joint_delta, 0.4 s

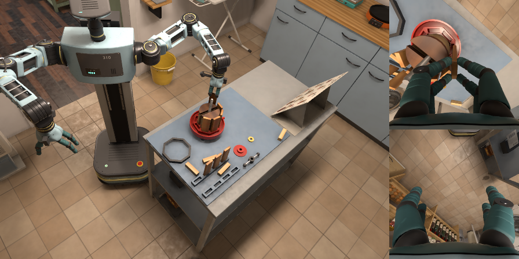R joints 115 23 -102 66 -68 97 132, 554 -133 341, 0 0 -100, 0 100 0, 112, tips 19 -66 131, 19 66 131, -19 66 131, -19 -66 131. L joints 76 136 -78 118 -80 88 140, 182 564 231, -1 0 -100, -92 38 0, 6, tips 19 12 131, 19 -11 131, -19 -11 130, -19 11 130. Torso joints 723. Base. Camera 1187 241 1285, -58 14 -80, 12 99 9

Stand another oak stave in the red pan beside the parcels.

R501499500499500501500500 L499495468509481466517494t500485493i500522488m500520490r500480490 B500500500
